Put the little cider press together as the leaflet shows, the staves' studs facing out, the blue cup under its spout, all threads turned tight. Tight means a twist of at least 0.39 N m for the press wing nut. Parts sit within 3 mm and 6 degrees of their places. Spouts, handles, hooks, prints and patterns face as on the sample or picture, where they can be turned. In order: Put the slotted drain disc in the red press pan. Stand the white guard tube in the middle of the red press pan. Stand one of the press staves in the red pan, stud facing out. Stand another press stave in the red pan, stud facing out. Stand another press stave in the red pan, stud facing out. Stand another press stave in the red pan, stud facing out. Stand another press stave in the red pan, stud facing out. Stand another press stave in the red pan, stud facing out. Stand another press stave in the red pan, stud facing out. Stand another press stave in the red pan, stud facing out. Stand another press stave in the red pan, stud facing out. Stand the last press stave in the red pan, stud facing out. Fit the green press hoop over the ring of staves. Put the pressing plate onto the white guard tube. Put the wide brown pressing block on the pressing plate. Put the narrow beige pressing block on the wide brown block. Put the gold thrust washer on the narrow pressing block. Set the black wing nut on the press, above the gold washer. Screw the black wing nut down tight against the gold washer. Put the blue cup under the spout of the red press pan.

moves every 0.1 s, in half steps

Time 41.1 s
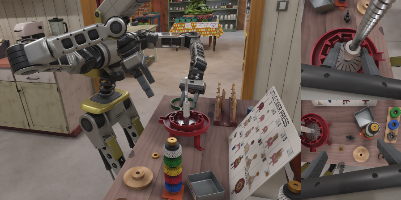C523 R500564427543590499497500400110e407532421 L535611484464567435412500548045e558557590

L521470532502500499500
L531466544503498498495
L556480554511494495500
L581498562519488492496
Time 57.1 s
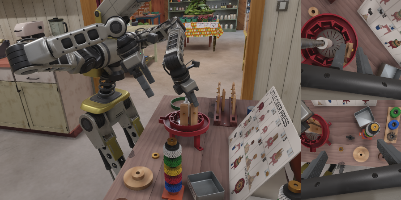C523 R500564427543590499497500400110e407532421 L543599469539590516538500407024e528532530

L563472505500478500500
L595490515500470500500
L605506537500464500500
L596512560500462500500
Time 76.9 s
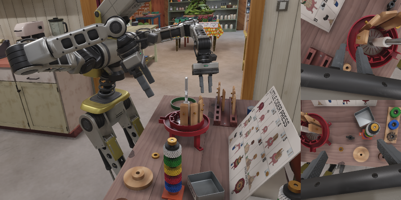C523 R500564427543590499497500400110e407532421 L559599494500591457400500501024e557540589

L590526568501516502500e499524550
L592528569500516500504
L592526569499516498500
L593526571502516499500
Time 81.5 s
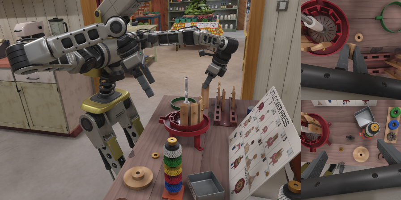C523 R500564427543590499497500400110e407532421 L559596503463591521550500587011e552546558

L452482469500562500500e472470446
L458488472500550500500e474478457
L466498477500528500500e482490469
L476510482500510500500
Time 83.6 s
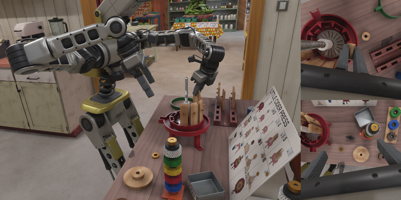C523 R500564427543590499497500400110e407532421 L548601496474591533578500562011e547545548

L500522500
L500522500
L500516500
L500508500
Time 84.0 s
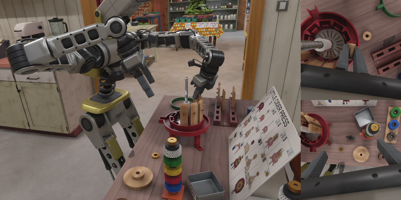C523 R500564427543590499497500400110e407532421 L548605496474590533578500562011e547548548

L500504500
L500502500500500500513
hold
L500500500
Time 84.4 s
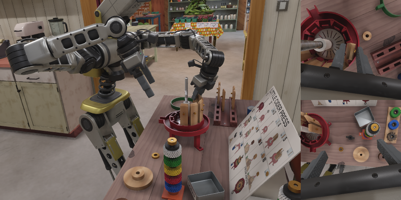C523 R500564427543590499497500400110e407532421 L548605496474591533579500562024e547548548

L502488496
L509474492500498500500
L521462496500488500500
L536458508500472500504
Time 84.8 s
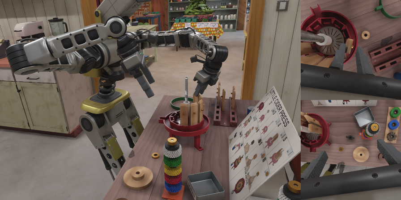C523 R500564426543590499497500400110e407532421 L551599495472591531574500567024e546546547

L547474529500452500500
L555494548500438500500
L559506555500432500500
L559510555500430500500
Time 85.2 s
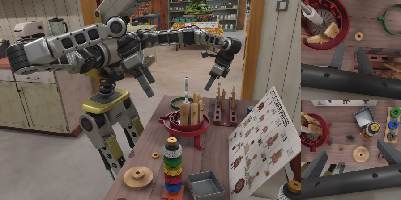C523 R500564427543590499497500400110e407532421 L564598505460591515535500594028e553545559

L558514553500430500500
L561518554500432500500e518502579
L563520552500432500500e513504575
L563520552500430500500
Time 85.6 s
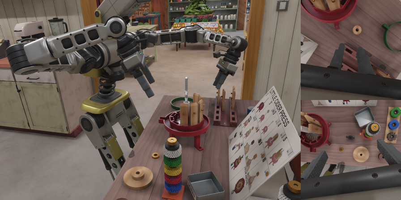C523 R500564427543590499497500400110e407532421 L577602517458591493482500598028e557547577

L563522552500430500500
L565520553500432500500
L565520553500432500500
L565522553502430499500
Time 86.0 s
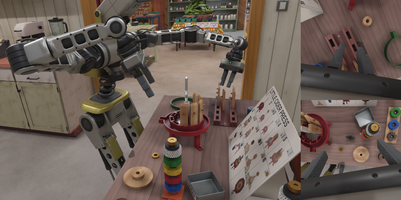C523 R500564427543590499497500400110e407532421 L591606529468590472434500576028e557550592

L566522555502430499500
L564520554500434500500
L558520548499442498500
L547522539499452498500
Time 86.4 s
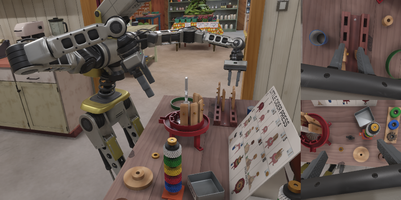C523 R500564427543590499497500400110e407532421 L605611540484590460407500537028e556552603

L530524524500470500500
L515524512502486499500
L505516504502494499500
hold
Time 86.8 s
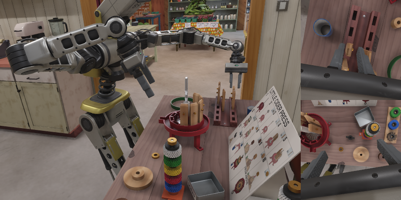C523 R500564427543590499497500400110e407532421 L608615543489591459403500526028e555554605

hold
hold
L499518498500502500500e503500493
L499536498
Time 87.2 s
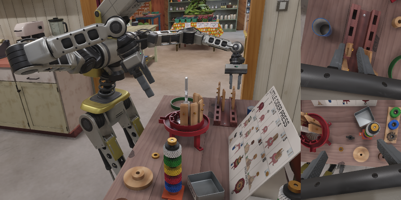C523 R500564427543590499497500400110e407532421 L608618543489591460404500527028e555553605

L501542497500502500500
L500538500
L500524500
L500510500500500500481
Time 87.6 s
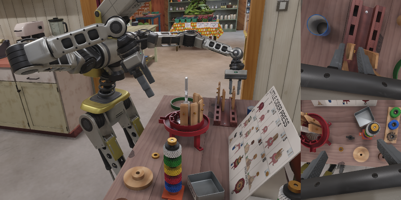C523 R500564427543590499497500400110e407532421 L608624542488591460404500528028e556557603

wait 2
L500500500500500500497
hold
L500500500500500500497
L500498500
L500486500
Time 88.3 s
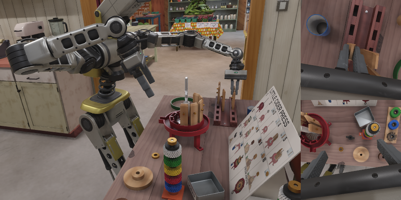C523 R500564427543590499497500400110e407532421 L608625542488591460404500528011e556557603

L499470498
L496448493500498500500
L489432483500494500500
L469428456498486501500
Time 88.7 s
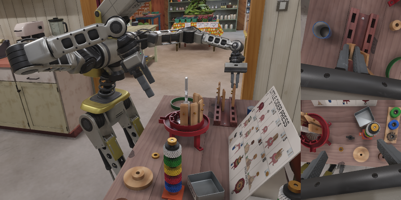C523 R500564427543590499497500400110e407532421 L607614541489591460403500526011e555552605

L451430432498480501500
L443430420500476500500
L441430417500476500500e499452487
L440432415500474500500
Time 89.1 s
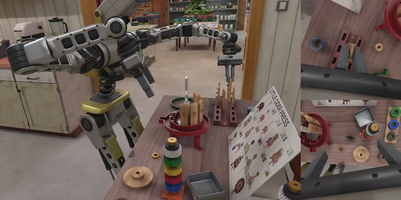C523 R500564427543591499497500400110e407532421 L593597522497591458400500507011e555543605

L441430417500474500500
L439430418498474501500
L439432418498474501500
L435436418500474500500
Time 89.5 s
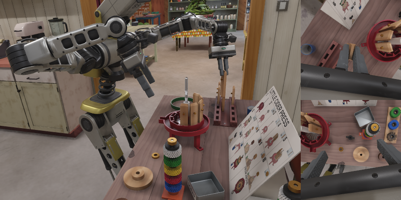C523 R500564427543590499497500400110e407532421 L581583506505591458401500489011e554533597

L431440419500474500500e487442439
L426444422498472501500
L419450426498470501500
L412458431500470500500
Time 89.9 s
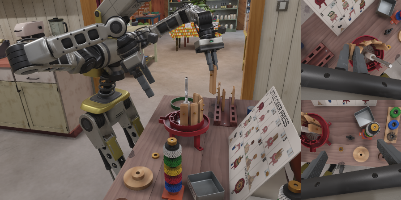C523 R500564427543591499497500400110e407532421 L562570486515591460406500466011e550520582

L403468434500470500500
L394482447498472501500e455448431
L388496460498472501500
L387512476498474501500
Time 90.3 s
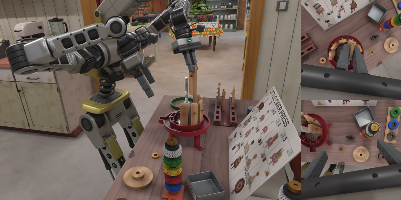C523 R500564427543591499497500400110e407532421 L538567476523590464415500447011e541509567

L392524484501478502500
L421540492501484502500
L453554497
L481562500498496501500
